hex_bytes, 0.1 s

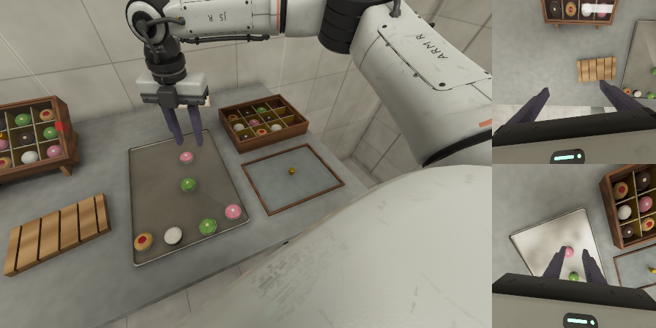R -145 345 382, 1 100 0, 100 -1 -9, 42. L -470 209 108, 0 100 0, 83 0 55, 128. Head -33 49. Camera 411, 0 76 65, 100 0 0

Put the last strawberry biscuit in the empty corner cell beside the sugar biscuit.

7BF7CC80D800800800AC4800800800800800800000800800
